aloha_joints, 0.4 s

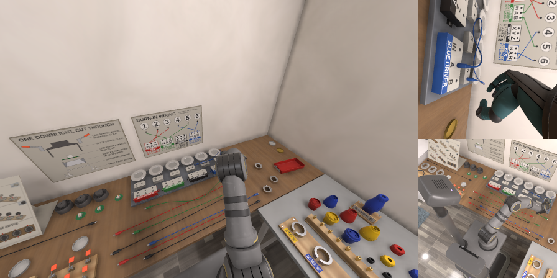R joints 15 49 -25 89 -54 -33 1, 608 -295 124, 43 -58 -69, 86 50 11, 10, tips 14 23 90, 14 56 91, 5 36 62. Torso joints 566. Base. Camera 20 121 756, 75 -34 -57, -42 -91 0
[0.253, 0.847, -0.430, 1.561, -0.936, -0.581, 0.021, 0.13, 0.014, 0.023, 0.090, 0.014, 0.056, 0.091, 0.005, 0.036, 0.062, 0.566, 0.000, 0.000, 0.000]

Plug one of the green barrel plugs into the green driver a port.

[0.159, 0.798, -0.493, 1.715, -0.650, -0.359, 0.023, 0.13, 0.014, 0.023, 0.090, 0.014, 0.056, 0.091, 0.005, 0.036, 0.062, 0.566, 0.000, 0.000, 0.000]
